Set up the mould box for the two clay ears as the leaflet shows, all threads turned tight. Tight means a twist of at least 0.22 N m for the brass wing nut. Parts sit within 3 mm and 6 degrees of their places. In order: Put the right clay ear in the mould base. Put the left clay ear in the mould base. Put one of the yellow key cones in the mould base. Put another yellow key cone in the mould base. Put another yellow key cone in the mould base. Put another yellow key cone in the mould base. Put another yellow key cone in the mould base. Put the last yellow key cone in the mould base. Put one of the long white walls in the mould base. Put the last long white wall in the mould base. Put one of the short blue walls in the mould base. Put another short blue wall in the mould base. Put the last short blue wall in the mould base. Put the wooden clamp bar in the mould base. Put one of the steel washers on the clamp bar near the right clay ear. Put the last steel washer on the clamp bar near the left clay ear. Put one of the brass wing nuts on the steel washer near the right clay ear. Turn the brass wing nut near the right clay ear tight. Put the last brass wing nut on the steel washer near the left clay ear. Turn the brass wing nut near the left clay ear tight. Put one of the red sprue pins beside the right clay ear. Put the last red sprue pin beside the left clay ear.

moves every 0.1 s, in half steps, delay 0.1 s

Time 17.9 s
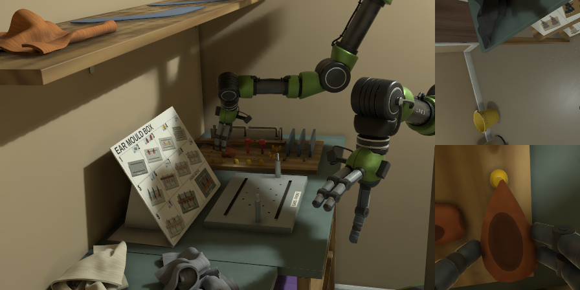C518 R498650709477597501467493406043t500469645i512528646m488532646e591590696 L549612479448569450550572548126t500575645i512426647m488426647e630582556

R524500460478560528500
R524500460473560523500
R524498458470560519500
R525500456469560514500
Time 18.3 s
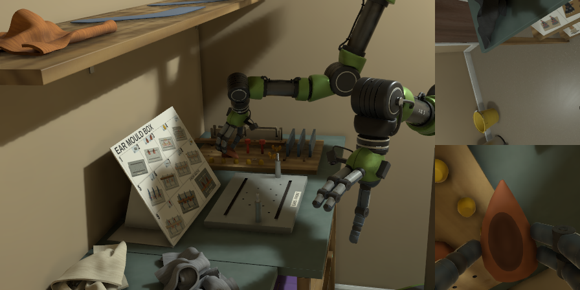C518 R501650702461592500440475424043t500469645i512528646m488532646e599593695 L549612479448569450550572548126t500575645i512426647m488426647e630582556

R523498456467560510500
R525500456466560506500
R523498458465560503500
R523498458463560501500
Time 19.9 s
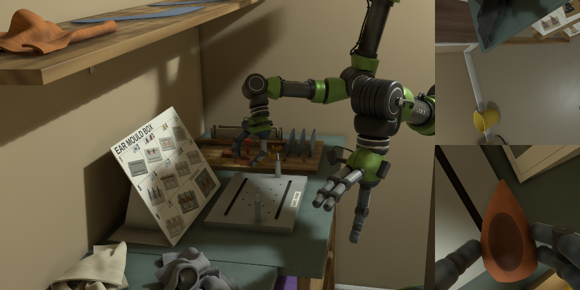C518 R515650672460592493430474566043t500469645i512528646m488532646e611597696 L549612479448569450550572548126t500575645i512426647m488426647e630582556

R521498457481558470500
R520500459486558467500
R518500459490560466500
R518500459494562466500
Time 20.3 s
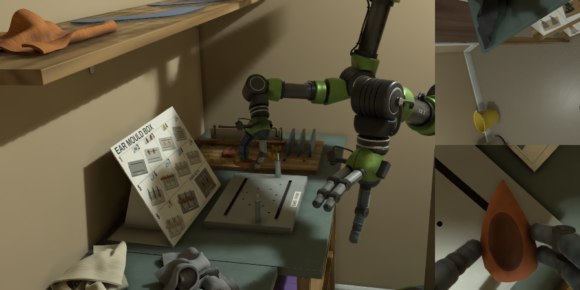C518 R519650664474596494454493588043t500469645i512528646m488532646e611597695 L549612479448569450550572548126t500575645i512426647m488426647e630582556

R519500457498562469500
R518502459499564473500
R521502457500564478500
R521504457499566484500
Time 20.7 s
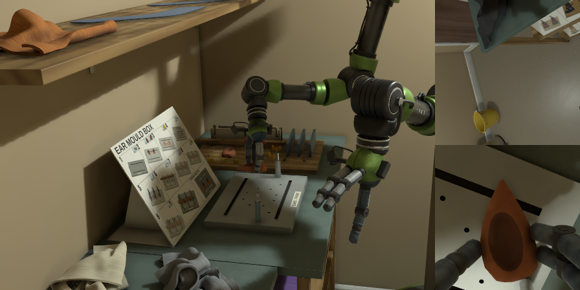C518 R522650657491600499487500599043t500469645i512528646m488532646e609596693 L549612479448569450550572548126t500575645i512426647m488426647e630582556

R523506456500568488500
R523510456499568494500
R523514458501566496500
R519520465500554498500
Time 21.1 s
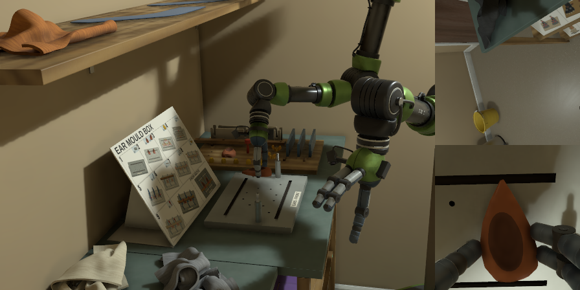C518 R525652650500600501525499597043t500469645i512528646m488532646e613597692 L549612479448569450550572548126t500575645i512426647m488426647e630582556

R513526474500540500500
R509522485500524502500
R505514493
hold
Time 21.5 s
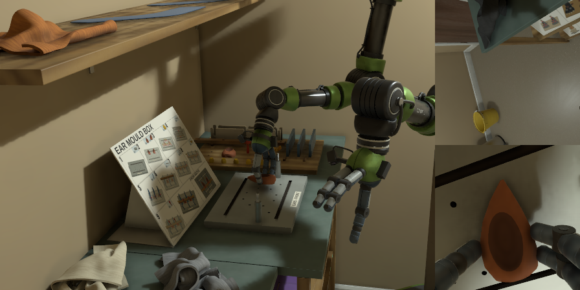C518 R527656645501600501550498587043t500469645i512528646m488532646e616598691 L549612479448569450550572548126t500575645i512426647m488426647e630582556

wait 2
R502498502
hold
R501498504
hold
Rt500519495
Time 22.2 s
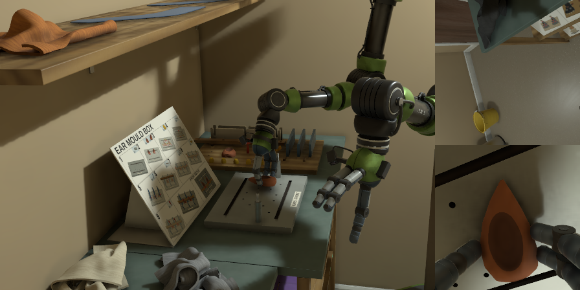C518 R528656644500600501551499586043t500469645i512528646m488532646e617598691 L549612479448569450550572548126t500575645i512426647m488426647e630582556

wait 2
R502500502500500498500
R502504500498498498500
R502508498496496497500
R502512500
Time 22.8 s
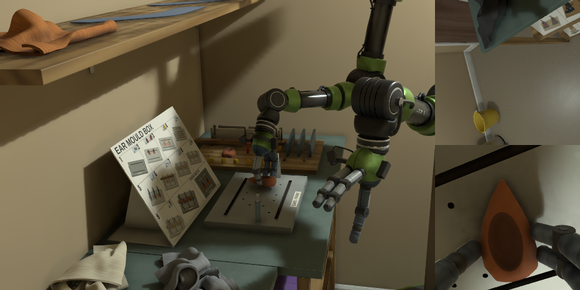C518 R528657645501600501551499586043t500469645i512528646m488532646e617598691 L549612479448569450550572548126t500575645i512426647m488426647e630582556

R502514500
R502512502
R502512502
R502512502
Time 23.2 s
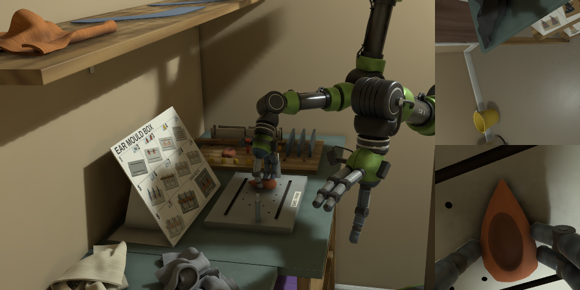C518 R528659644502600500550499587043t500469645i512528646m488532646e616598691 L549612479448569450550572548126t500575645i512426647m488426647e630582556

R502512502
R502508500
hold
hold
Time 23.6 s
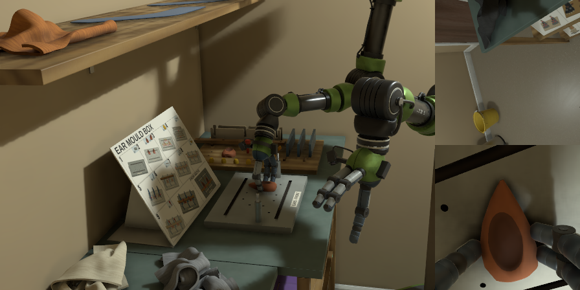C518 R528661644502600500550499587043t500469645i512527646m488532646e616598691 L549612479448569450550572548126t500575645i512426647m488426647e630582556

R502500502t500518496
Rt500509498i500492498m500493498
Rt500500499i500501500m500501500
Rt500499500i500502500m500502500
Rt500498500i500503500m500503500
Rt500497500i500504500m500504500
Rt500494500i500509500m500506500
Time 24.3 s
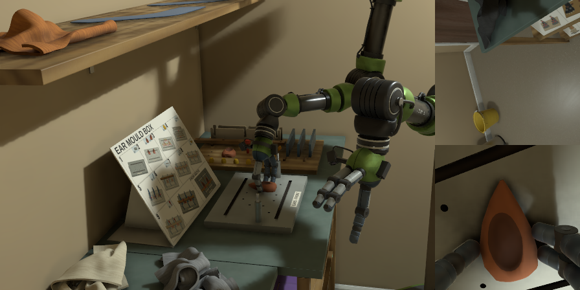C518 R528661644502600500550499587048t500467645i512530646m488534646e616597691 L549612479448569450550572548126t500575645i512426647m488426647e630582556

Rt500493500i500510500m500503500
Rt500496500i500509500
Ri500507500
hold
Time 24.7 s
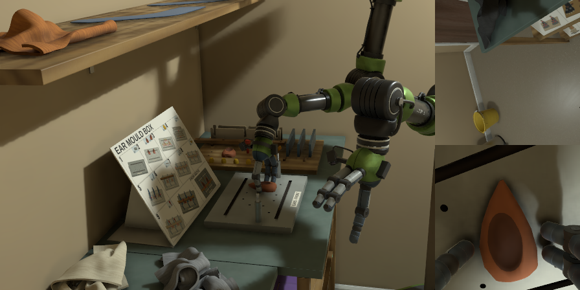C518 R528661644502600500550499587060t500461645i512538646m488538646e616597691 L549612479448569450550572548126t500575645i512426647m488426647e630582556

R502488502t500500501
R502468502i500501501
R495448517500504500500i500498500
R487436544500510500500i500496500
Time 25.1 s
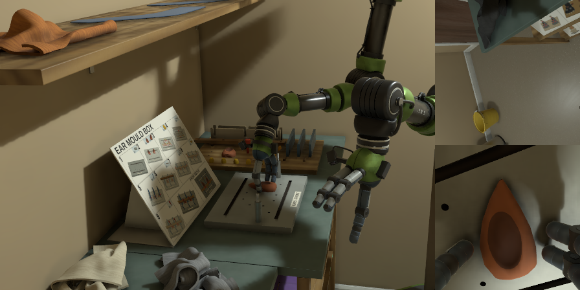C518 R528660644502600500550499587063t500461646i512542646m488538646e616598691 L549612479448569450550572548126t500575645i512426647m488426647e630582556

R477440577500518500500
R470454604500524500500
R464472621500530500500
R463484629500532500500
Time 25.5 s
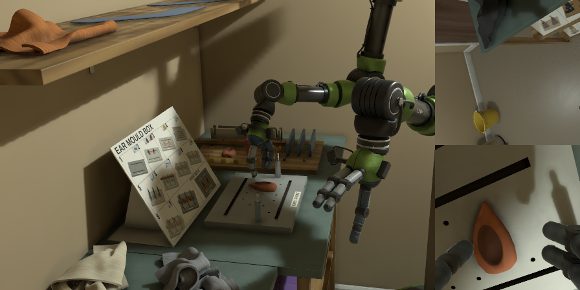C518 R525650654502600499557500582061t500461646i512539646m488538646e617598693 L549612479448569450550572548126t500575645i512426647m488426647e630582556

R462492631502532500500
R462496631502532500500
R462498631502532500500
R462498631502532500500
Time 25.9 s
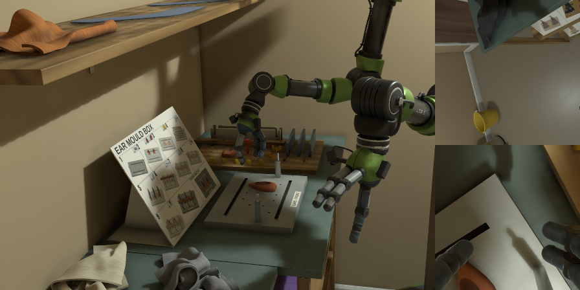C518 R518648676502600499571500571061t500461646i512539646m488538646e616598696 L549612479448569450550572548126t500575645i512426647m488426647e630582556

R462498631502530500500
R462500631504530501500
R462502631504530501500
R463504629502532500500
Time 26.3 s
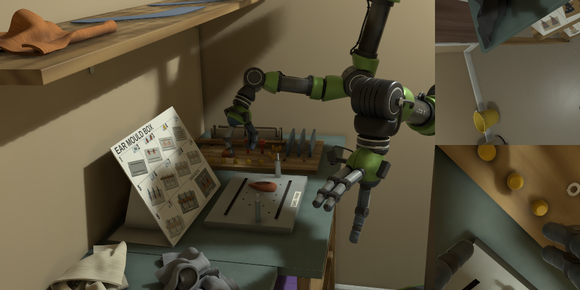C518 R511648697502600499582499557061t500461646i512539646m488538646e611597700 L549612479448569450550572548126t500575645i512426647m488426647e630582556

R463510627502532500500
R466516622502530500500
R472526601502524500500
R482532570502516500500
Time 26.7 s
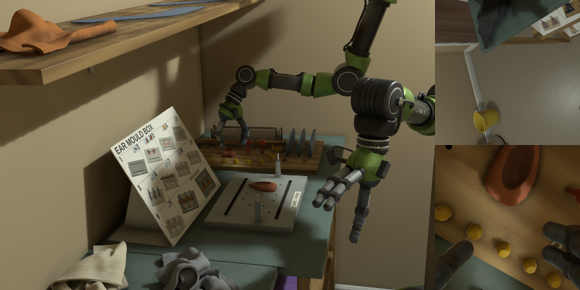C518 R505650718502600499591499541061t500461646i512539646m488538646e604594705 L549612479448569450550572548126t500575645i512426647m488426647e630582556

R490528539502510500500
R499518518
hold
hold
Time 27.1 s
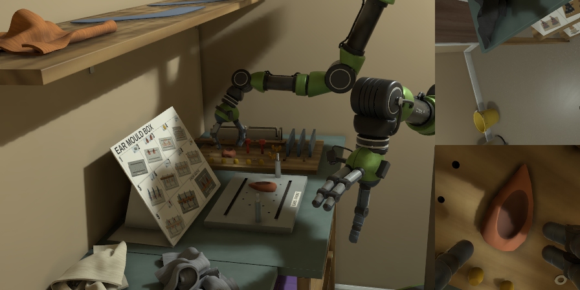C518 R502655728502600500594498534061t500461646i512539646m488538646e601593708 L549612479448569450550572548126t500575645i512426647m488426647e630582556

hold
hold
hold
R500498498
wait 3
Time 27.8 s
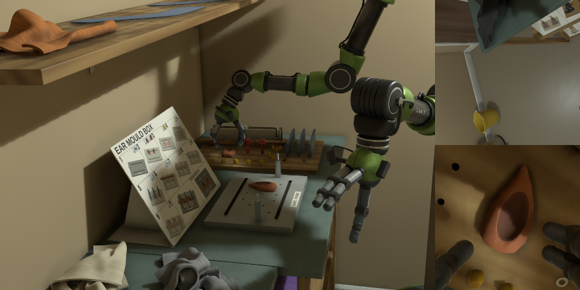C518 R502655728502600500594498534061t500461646i512539646m488538646e601593708 L549612479448569450550572548126t500575645i512426647m488426647e630582556

hold
R502502498
R502508498
R502512498
R502512498
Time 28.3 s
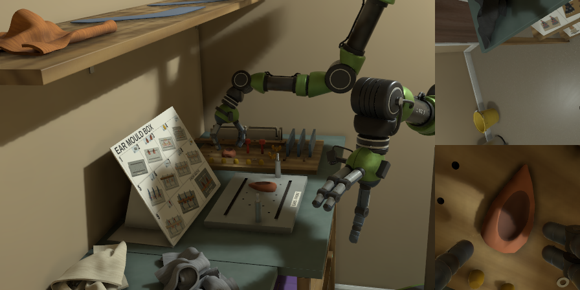C518 R502656727502600500594498534061t500461646i512539646m488538646e601593708 L549612479448569450550572548126t500575645i512426647m488426647e630582556

R502512500
R502512500
R502514500
R502514500
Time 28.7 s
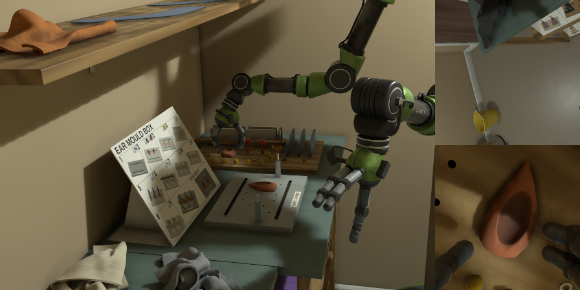C518 R502658727502600500594498534061t500461646i512539646m488538646e600593708 L549612479448569450550572548126t500575645i512426647m488426647e630582556

R502514500
R502512500
R502512500
R502512500
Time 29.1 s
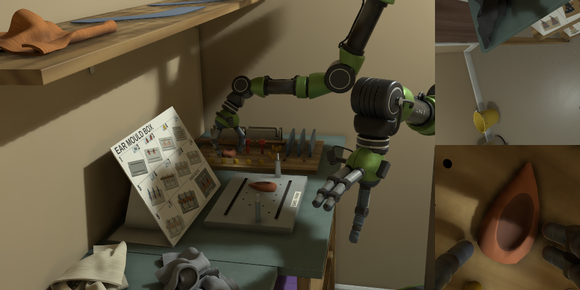C518 R502660727502600500594498534061t500461646i512539646m488538646e600593708 L549612479448569450550572548126t500575645i512426647m488426647e630582556

R502510500
hold
hold
Rt500501499i500499500m500499500
R502502500500498500500t500505499i500495500m500495500
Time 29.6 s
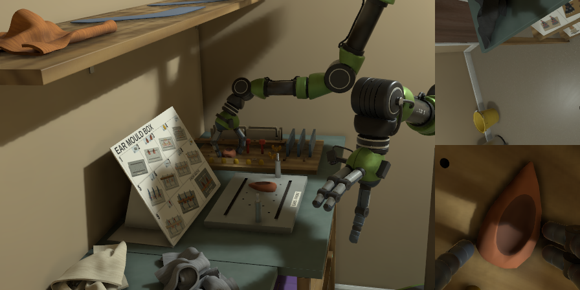C518 R502662727501600500594499534060t500461646i512539646m488538646e600593708 L549612479448569450550572548126t500575645i512426647m488426647e630582556

Rt500505500
Rt500505500i500495500m500495500
Rt500505500i500501500m500495500
Rt500499500i500501500m500495500
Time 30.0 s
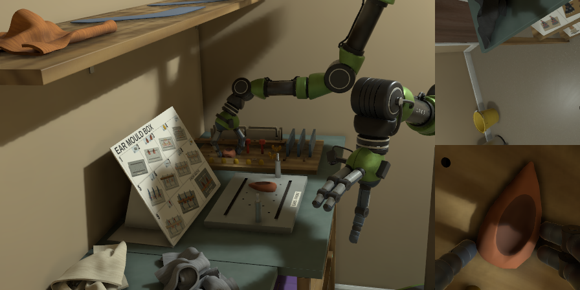C518 R502662727501600500594499535054t500464645i512536646m488533646e600593708 L549612479448569450550572548126t500575645i512426647m488426647e630582556

Rt500499500m500495500
Rm500495500
Rm500495500
Rm500495500
Rt500505500i500496500m500497500
